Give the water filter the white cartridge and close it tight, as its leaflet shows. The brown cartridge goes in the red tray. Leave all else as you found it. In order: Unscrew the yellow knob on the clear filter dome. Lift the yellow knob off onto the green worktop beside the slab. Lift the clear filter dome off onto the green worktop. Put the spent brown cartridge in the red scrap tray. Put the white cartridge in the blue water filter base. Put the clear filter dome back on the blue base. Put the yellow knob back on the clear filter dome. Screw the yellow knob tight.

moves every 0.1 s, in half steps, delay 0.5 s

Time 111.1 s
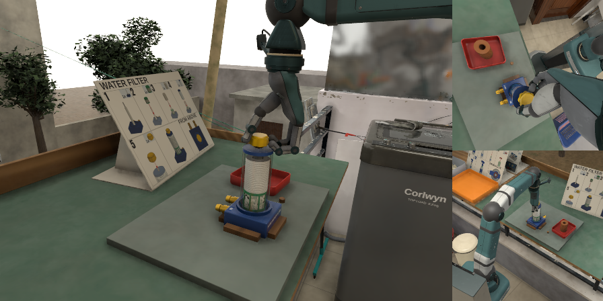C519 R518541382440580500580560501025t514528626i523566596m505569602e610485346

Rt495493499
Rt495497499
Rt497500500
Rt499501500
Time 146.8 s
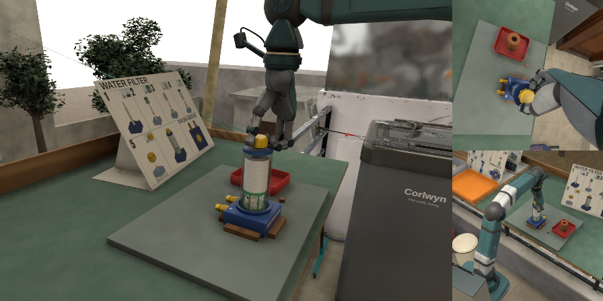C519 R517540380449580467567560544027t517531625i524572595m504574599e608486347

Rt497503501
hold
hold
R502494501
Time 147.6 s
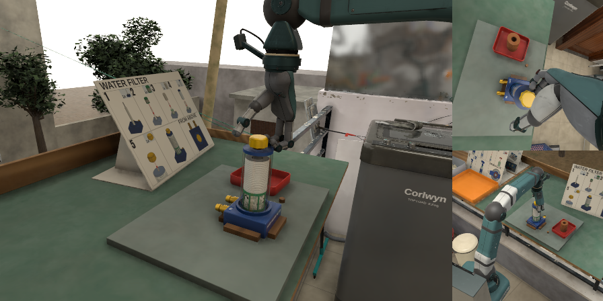C519 R517541381449580468567560543060t513498624i524572596m504574599e608486348

R532436489505456509500t502501500
R544448484508440512500t501501500
R548462482513430513500
R547470483514430511500
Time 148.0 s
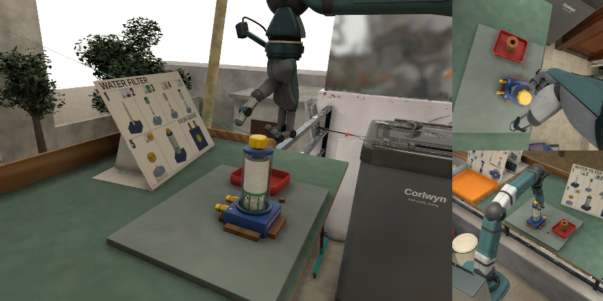C519 R518534381449580468567560543059t513498624i524572596m504574599e608486347

R544474484515436510500
R534480486512452507500
R522488492507470503500
R508494496504486501500
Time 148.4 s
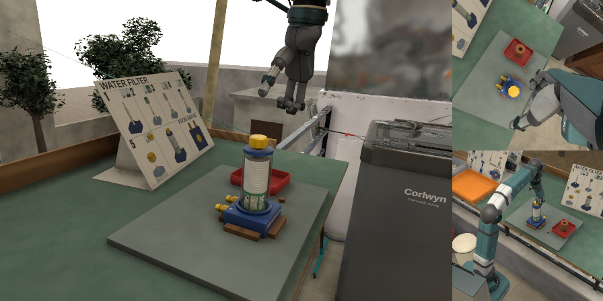C519 R525521378458578455543561566058t515500624i524572596m504574599e615483345

hold
R500500500500500500500
hold
hold
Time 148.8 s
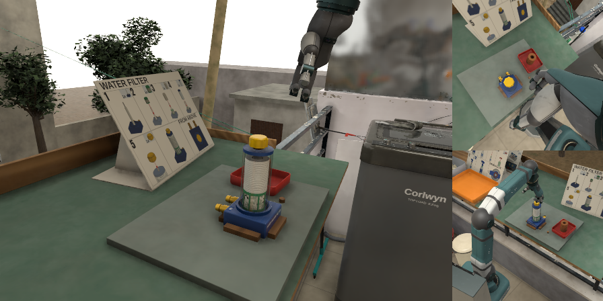C519 R534516374473581448507556583058t515500624i524572596m504574599e627480340

hold
hold
hold
hold
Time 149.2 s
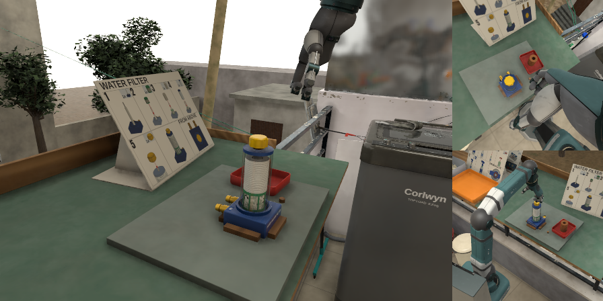C519 R535516374475581448504555584058t515500624i524572596m504574599e629480339

hold
hold
hold
hold
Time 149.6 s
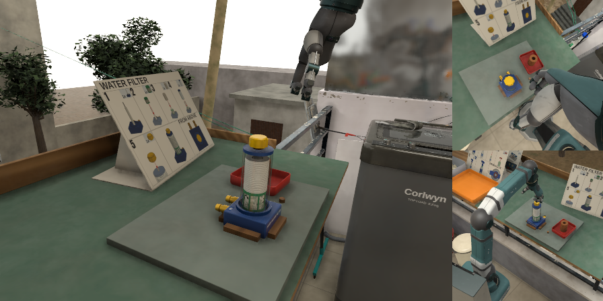C519 R535516374475581448504555583058t515500624i524572596m504574599e629480339

hold
hold
hold
hold
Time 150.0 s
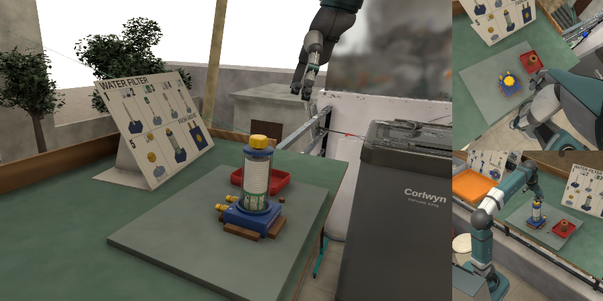C519 R535516374475581448504555583058t515500624i524572596m504574599e629480339

done
